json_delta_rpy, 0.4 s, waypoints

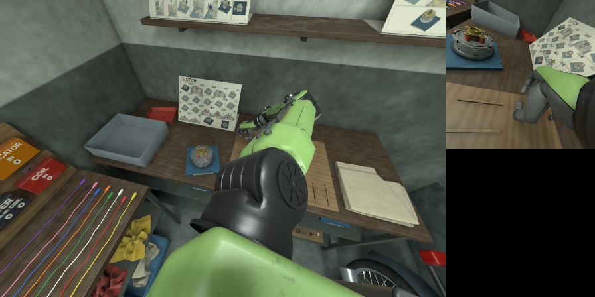R 214 -664 76, 3 15 -99, 99 -16 0, 10, tips 18 29 106, 18 63 107, 6 44 72, -10 40 65. Base. Head -66 52. Camera 81 -69 742, 25 -56 -79, -91 -41 0

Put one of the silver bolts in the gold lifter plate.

{"arm": {"position": {"x": -107.7, "y": -41.7, "z": -25.3}, "rotation": {"roll": 1.1, "pitch": 1.5, "yaw": -19.2}, "grip": 0.12, "thumb": {"thumb_x": 0.3, "thumb_y": -0.5, "thumb_z": 0.6}, "index": {"index_x": -0.6, "index_y": 3.1, "index_z": 0.6}, "middle": {"middle_x": 0.0, "middle_y": 0.6, "middle_z": 2.0}, "ring": {"ring_x": 0.0, "ring_y": 0.0, "ring_z": 1.8}}, "base": {"forward": 0.1, "left": 0.0, "turn_left": 0.0}}
